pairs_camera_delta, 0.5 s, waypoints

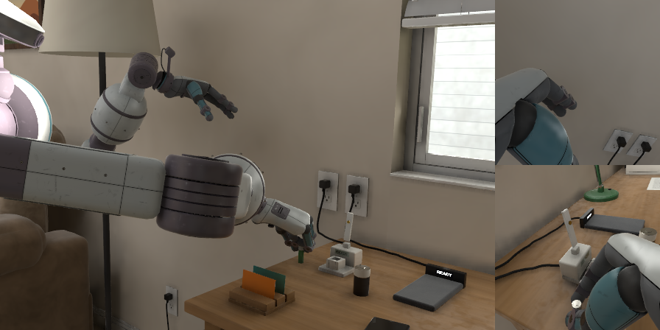R 134 204 1300, 28 72 63, 87 9 -49, 0, tips 21 43 153, 24 72 155, 9 54 90. L -80 -153 1522, 70 70 -17, -43 21 -88, 119, tips 21 13 152, 30 -130 154, 6 -130 154. Camera 450, 2 -99 -16

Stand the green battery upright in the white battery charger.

R: position x=+4 y=-37 z=-9 thumb thumb_x=+1 thumb_y=+7 thumb_z=-2 index index_x=+1 index_y=-7 index_z=-2 middle middle_x=+0 middle_y=+0 middle_z=-7 | L: position x=+0 y=+0 z=+0
